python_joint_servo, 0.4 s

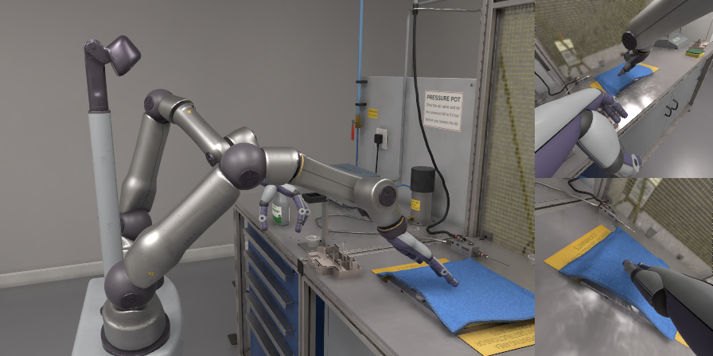R joints -1 35 81 -31 38 16, 632 -318 940, -14 0 -99, 99 -1 -14, 33, tips 61 114 82, 33 159 105, 6 170 111, -22 160 106. L joints -49 20 117 -40 22 71, 398 -113 1045, -15 -35 -92, -96 29 5, 70, tips 16 -8 137, 26 -94 138, 5 -94 138, -16 -95 134. Camera 70 -1231 1443, 25 94 -23, 97 -25 -1
right.servo_j([-0.012, 0.609, 1.416, -0.534, 0.660, 0.278])
right.gripper.move(0.033)
right.move_thumb(0.061, 0.114, 0.082)
right.move_index(0.033, 0.159, 0.105)
right.move_middle(0.006, 0.170, 0.111)
right.move_ring(-0.022, 0.160, 0.106)
left.servo_j([-0.863, 0.352, 2.049, -0.704, 0.381, 1.237])
left.gripper.move(0.070)
left.move_thumb(0.016, -0.008, 0.137)
left.move_index(0.026, -0.094, 0.138)
left.move_middle(0.005, -0.094, 0.138)
left.move_ring(-0.016, -0.095, 0.134)

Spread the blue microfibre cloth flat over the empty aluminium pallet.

right.servo_j([0.006, 0.578, 1.535, -0.571, 0.593, 0.323])
right.move_thumb(0.061, 0.114, 0.083)
right.move_index(0.033, 0.158, 0.106)
right.move_middle(0.005, 0.170, 0.111)
right.move_ring(-0.023, 0.160, 0.107)
left.servo_j([-0.863, 0.352, 2.049, -0.706, 0.381, 1.238])
left.gripper.move(0.069)
left.move_ring(-0.016, -0.096, 0.134)
